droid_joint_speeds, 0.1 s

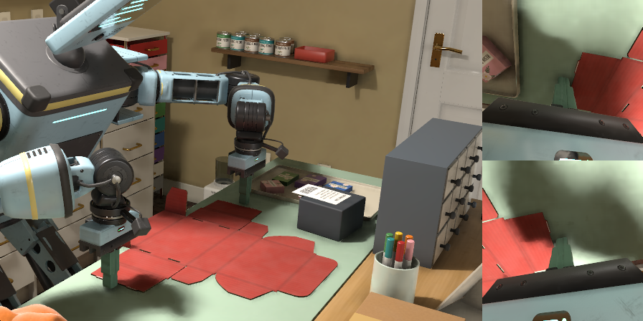R joints 112 52 -76 108 84 -96 51, 509 -267 17, 1 0 -100, 5 -100 0, 0. L joints 120 53 -86 114 88 -91 63, 482 249 15, -1 0 -100, 5 -100 0, 0. Torso joints 298. Base. Camera 1267 -1124 622, -48 82 -31, 85 52 6

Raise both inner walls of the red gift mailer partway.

[-0.03, -0.08, -0.02, -0.01, -0.03, 0.01, 0.06, 1.00, -0.03, -0.10, -0.01, -0.04, -0.03, 0.02, 0.06, 1.00, 0.000, 0.000, 0.000, 0.00]
